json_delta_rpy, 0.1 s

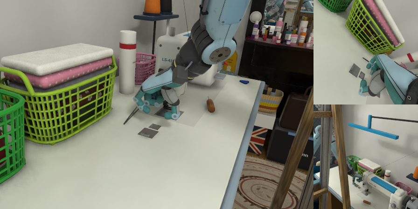R 121 -588 43, -18 -1 -98, 0 -100 1, 24, tips 16 19 107, 16 73 108, 6 43 71, -10 41 62, -22 41 56. Camera 660 -359 324, -85 -36 -39, -42 90 7

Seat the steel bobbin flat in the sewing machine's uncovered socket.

{"arm": {"position": {"x": 7.3, "y": 6.1, "z": 10.1}, "grip": 0.30, "middle": {"middle_x": 0.0, "middle_y": -0.1, "middle_z": 1.0}, "ring": {"ring_x": 0.0, "ring_y": 0.0, "ring_z": 1.5}, "little": {"little_x": -0.2, "little_y": 0.0, "little_z": 1.0}}}
